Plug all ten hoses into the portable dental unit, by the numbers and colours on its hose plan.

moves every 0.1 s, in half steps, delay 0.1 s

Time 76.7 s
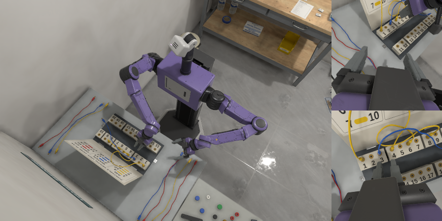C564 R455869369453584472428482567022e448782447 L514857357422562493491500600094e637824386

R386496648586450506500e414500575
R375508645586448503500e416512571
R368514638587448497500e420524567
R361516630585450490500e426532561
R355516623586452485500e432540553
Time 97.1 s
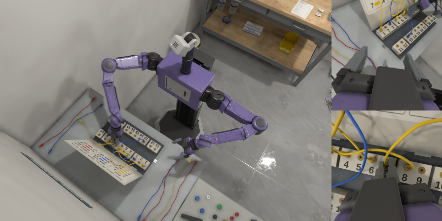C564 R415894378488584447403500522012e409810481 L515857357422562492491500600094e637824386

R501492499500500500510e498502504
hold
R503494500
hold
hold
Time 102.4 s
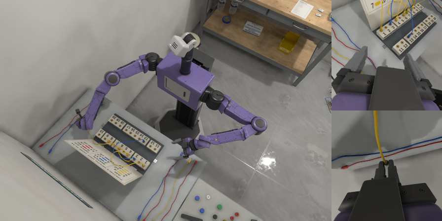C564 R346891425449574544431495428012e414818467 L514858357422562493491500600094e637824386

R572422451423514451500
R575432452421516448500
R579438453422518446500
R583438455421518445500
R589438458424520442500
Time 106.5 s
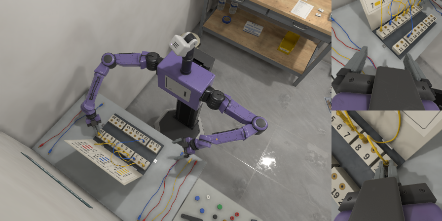C564 R384894399522578441407499463012e406823501 L515857357422562492491500600094e637824386

R501494499500498497510
hold
R501494499500500500500
hold
R500500500
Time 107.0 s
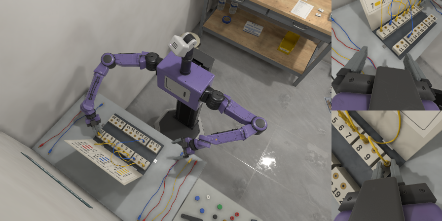C564 R384894398523578441407500463022e406823502 L514857357422562493491500600094e637824386

hold
hold
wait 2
R492468518 L502506493514502482460
R485434535 L504510483526502463500
R479392548 L505512476540504443500
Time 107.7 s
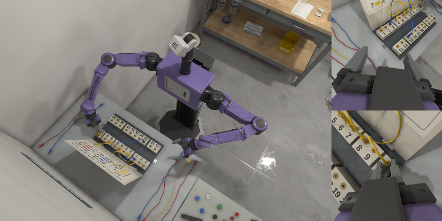C564 R384893399523578442407500463022e406822502 L514858357422563493491499600080e637824385

R479366554e508470566 L508512474546504429500
R480350553501498499500 L510510475548502422500
R482344554503498500500 L514512477548502416500
R484348569506498500500 L516516482544498412500
R484362590511500501533 L522522488539498409500
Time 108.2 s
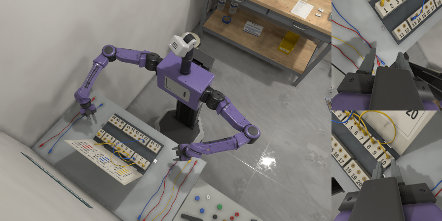C564 R381872407523578441407500463022e407816514 L515860352452586514488477597054e619817368

R487390620517500501500 L528528499529496407500
R488420642518498500500 L535534509522494405500
R492454661515494502500 L544548522509494403500e371458476
R495478668511488503540 L548564532498494402500e373468485
R500498667507484505500 L548590535492496405500e369490489
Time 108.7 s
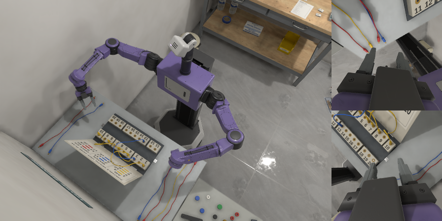C564 R378848430523583449407502462055e411815528 L521866352513592537466469589054e593806358

R501510663503482503500 L541612533492496410500e360512494
R502518646500482503500 L530618524494496425500e368536497
R503520623499482501500 L518610514497498443500e388552501
R504514582 L511576506499500466500e429544502
L506544503e462526502
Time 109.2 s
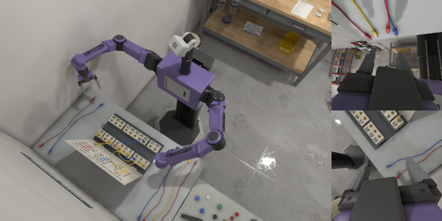C564 R377849460525584452412500453094e420826544 L528885358561571535453497588054e568808357

Le487510501
hold
hold
hold
L508516503500494500464
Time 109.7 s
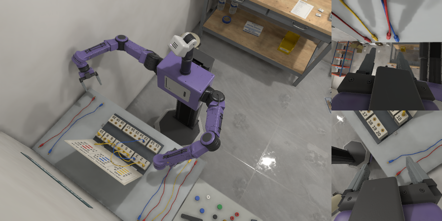C564 R378850466527584453413500450094e422828546 L529891358566567535453500589054e563812357

L517534507500490500500
L524548508500488500500
L521554508500490500500
L514552504500492500500
L508546503e503532497
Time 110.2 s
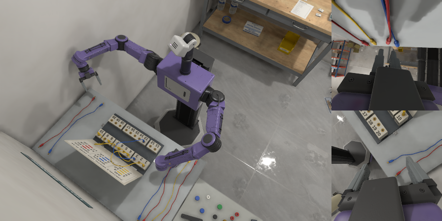C564 R378850466527584453413500450094e422828546 L531896359564567538450500586018e565815357

L501532501e501524499
L500518500
L503506494
L506502492
L508502490
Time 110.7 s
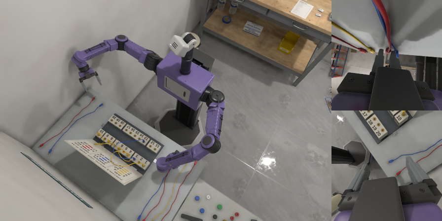C564 R378850466527584453413500450094e422828546 L532903359563567540447500585018e565819356

hold
L503506497
L500510500
L500510500
L500506500500500500482
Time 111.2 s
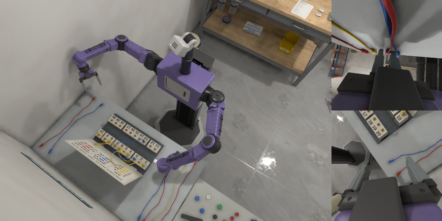C564 R378850466527584453413500450094e422828546 L533903358563567540447500585018e565819356

hold
hold
hold
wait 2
L499462501498502504500
L497420506497502508500e534446499
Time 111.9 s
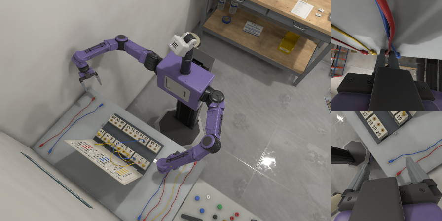C564 R378850466527584453413500450094e422828546 L533904358563567540447500585012e565820356

L492372510494506514500e548416503
L490346519492510515500e555402510
L487334525491516517500
L486330529489520518500
L484330533486522518500e543392536
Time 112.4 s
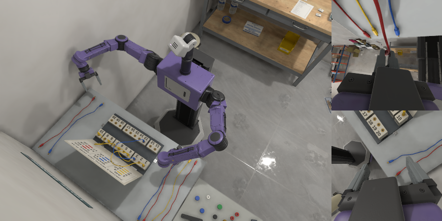C564 R378850466527584453413500450094e422828546 L532883360559574533451499587012e573805357

L482330537485524519500e539396543
L479330540483524520500e534400550
L477330543482526522500e527402557
L469332544482524522500e522406561
L464334546482522525500e518412565
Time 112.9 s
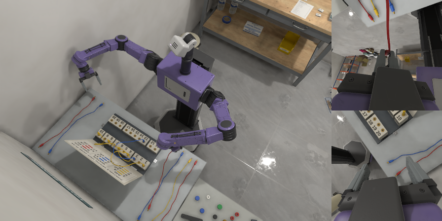C564 R378850466527584453413500450094e422828546 L528850367552584517465503594012e581785365

L454338547481518530500e514422563
L446340548481514536500e512432562
L435344550482510543500e508442557
L428346551483508547500e503452551
L416350554487502555500e498464542
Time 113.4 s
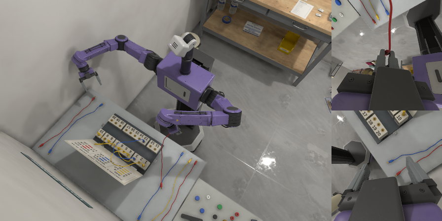C564 R378850466527584453413500450094e422828546 L520822375537593501475509596012e584770377

L404354554488500562500e491472532
L391362558491498567500e483480523
R500500500 L378370559491498573500e474484516
L362386562491502573500e463490512
L348404564488506573500e450492510
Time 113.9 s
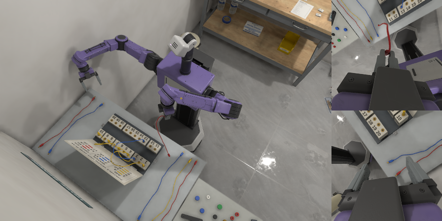C564 R378850466527584453413500450094e422828546 L500791386495599491472507596012e582764384

L336430566481514568500e436496509
L327454567474518564500e427498512
L324480564467522556500e419500514
L323500563463524549500e410502519
L325518563460526542500e402506526
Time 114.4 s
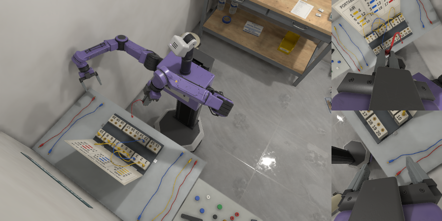C564 R378850466527584453413500450094e422828546 L470777399453587481477508597012e569763387

L328530563457526536500e396510534
L330534565459528532500e393518540
L331534569464528529500e389524544
L333530578473532530500e389536544
L337522585486536532500e392546541
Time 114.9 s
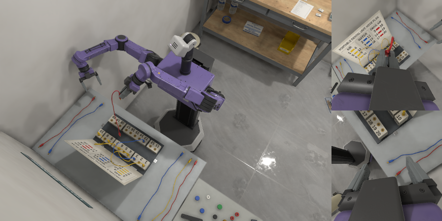C564 R378850466527584453413500450094e422828546 L440781410433569471487528595012e549764394

L346510595503542533500e398560530
L357500602521548532500e404572519
L384500599540550529500e419578497
L416512586552550525500e439584474
L468552551556538514500e475576436
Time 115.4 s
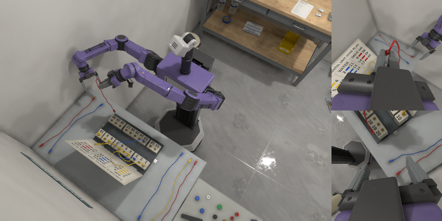C564 R378850466527584453413500450094e422828546 L410784428416553489506529595012e529775400

L516596512551526500500e511568407
L555630475537510488500e541548396
L580648452525500477500e559532401
L592650438513492470500e567518416
L597650431507486466500e569510430
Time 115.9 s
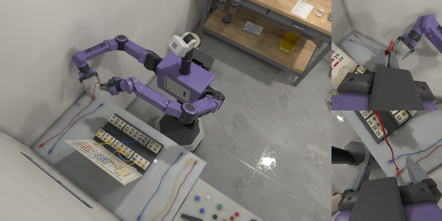C564 R378850466527584453413500450094e422828546 L408800433415548522524497597012e530787386

L599650427500482465500e567504443
L599650424499480466500e563502451
L599650422496478466500e560500459
L598650420495478467500e554502465
L595650423494476470500e545506470
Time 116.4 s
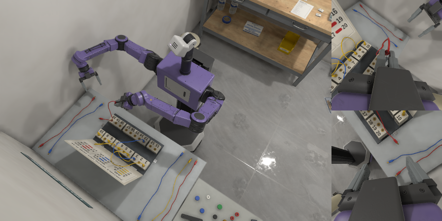C564 R378850466527584453413500450094e422828546 L427828420425564515512491599012e543787374

L590652424493476471500e538510474
L582656429491478475500e525518477
L567658434491480481500e510528481
L534660451492486491500e482548484
L500656467490492501500e461570487
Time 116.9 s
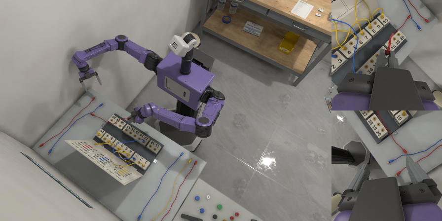C564 R378850466527584453413500450094e422828546 L443857405436577501496495600012e550790369

L472642484e447586492
L465620494494500505500e449582497
L472580499
hold
hold
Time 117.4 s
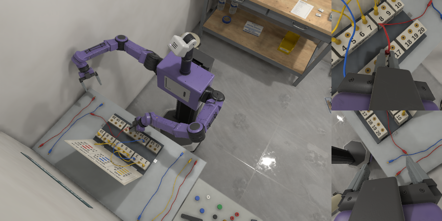C564 R378851466527584453413500450094e422828546 L441883401435576495492500600012e542804367

hold
hold
hold
L500514500
L503528500501500501500
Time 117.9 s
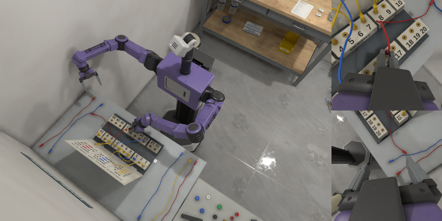C564 R378850466527584453413500450094e422828546 L440885401435576495492500600012e541805367

L503536500
L501534499
L500528500
L500524500
L501516501
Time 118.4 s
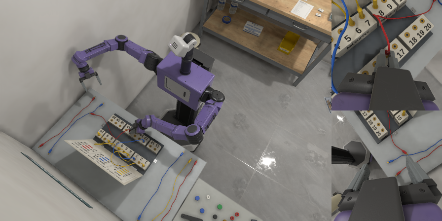C564 R378850466527584453413500450094e422828546 L440891401434575495492500600012e540809367

hold
hold
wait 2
L501516501
L501514501
L504504502
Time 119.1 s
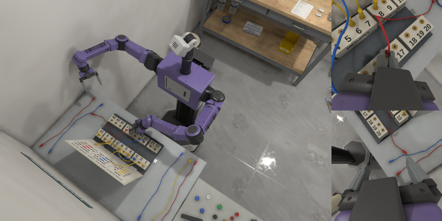C564 R378850466527584453413500450094e422828546 L440891401433574495492500600012e541811366

L504496502
L504494502
L504498502500500497500
L501506501
L501516501
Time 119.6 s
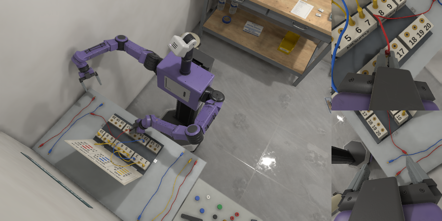C564 R378850466527584453413500450094e422828546 L441891401434575495492500600012e541809367

L500516500
hold
hold
hold
hold
L499516499500500497500
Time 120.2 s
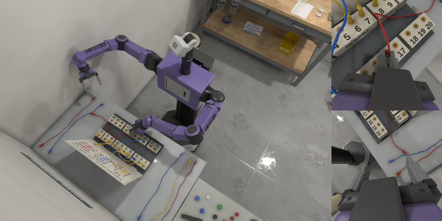C564 R378850466527584453413500450094e422828546 L441892401434575495492500600012e541811366

L499528499500500494500
L499536499502500493500
L500540497502500490500
L500536497
L500532497
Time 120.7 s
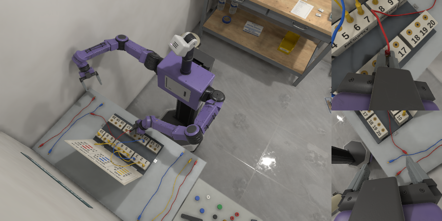C564 R378850466527584453413500450094e422828546 L441894401435576495492500600012e540812367

hold
L499528499
L499516499502500496500
L497504500500500500500
L497498500
L497494500500500503500
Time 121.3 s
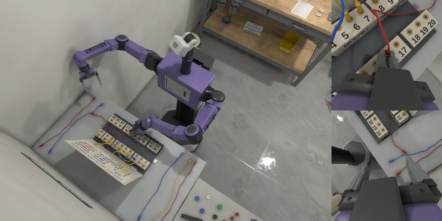C564 R378850466527584453413500450094e422828546 L441895401435576495492500600012e540812367

L497492500
hold
hold
hold
L500500500500500500500
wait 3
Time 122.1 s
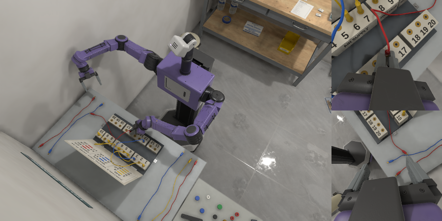C564 R378850466527584453413500450094e422828546 L441895401435576495492500600012e540811367

hold
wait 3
R494510487508494517460 L500500500500500500510
R487522474518488535500 L503494500
R481534461530480554500 L520466501500500503500
R478540452536476564500 L540432502
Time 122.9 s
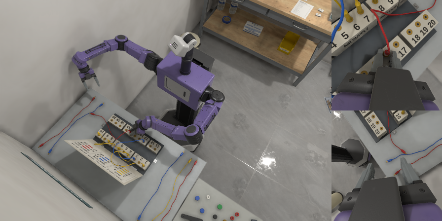C564 R377851465525586455414498449068e422827546 L441894401435576495492500600022e540811367

R479544446542472570500 L556394503
R479542446544470573500 L566370505500502500500
R479544446547470573500 L574360498499502499500e592396498
R477544448550470573500 L581362489497504497500
R479546446551472572500 L597378467496506496500
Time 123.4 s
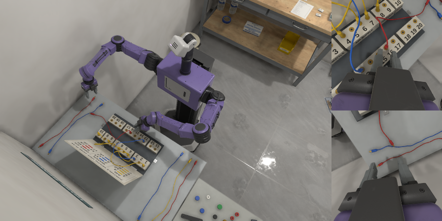C564 R373859456490598480429479433054e416822539 L449879401434575495493500600022e551797365

R482548447553472571500 L613398449494508497533
R483556448556474568500 L627422432494510497500e673480495
R484566452559476565500 L634440425494510497500e687512496
R487584458559478563500 L640456420496510496500e695542502
R489600464557482557500 L643470420497512494540e698568513
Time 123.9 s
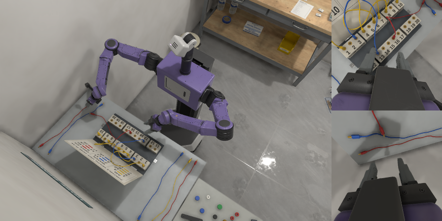C564 R369869446448585508454480414054e409815522 L469857394435576496497503600055e581787364

R491606475547484546500 L646478423499514496500e693594528
R495598486536490534500 L647486424502514496500e683616545
R499570493522494521500 L645490428504514496500
R501540499 L641496432504514496500
R500516500504498504500 L628500442506514497500
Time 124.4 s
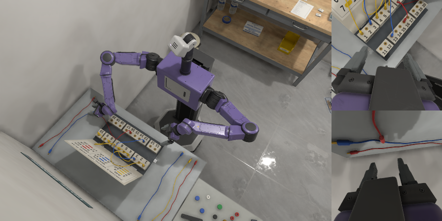C564 R367887440422558525468498405054e406816499 L496851378437577500505504600094e618805369

L607502452506512497500
L574502468
hold
hold
hold
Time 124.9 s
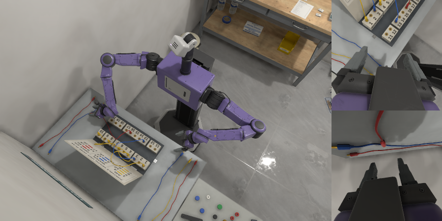C564 R367890440420554526469500405054e406816497 L518851368437578508513501599094e633823381

hold
hold
R493516504500500500464
R486534505e499520499
R480550507e499524493
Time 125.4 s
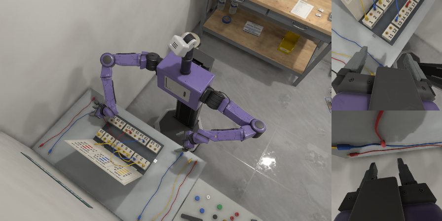C564 R367891440420555526469500405040e406817497 L519851368438578508513501599094e634823381

R481556506
R487554504
R494548503
R499534501
R500522500
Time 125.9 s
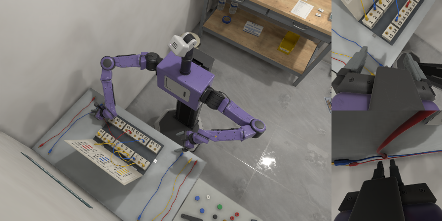C564 R364900441420555526469500405018e406821495 L519851368438578508513501599094e634823381

R500512500 L500500500
R500506500499500499482
hold
hold
hold
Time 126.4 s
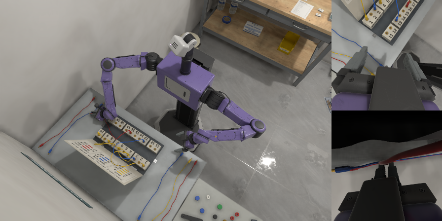C564 R364903441421555526469500405012e406822493 L519851368438578508513500599094e634823381

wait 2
R502462496497500494500
R505424490491502487500e499468547
R510386472479506471500e500456562
R519372456470508455500e502456562
R527382438461512438500
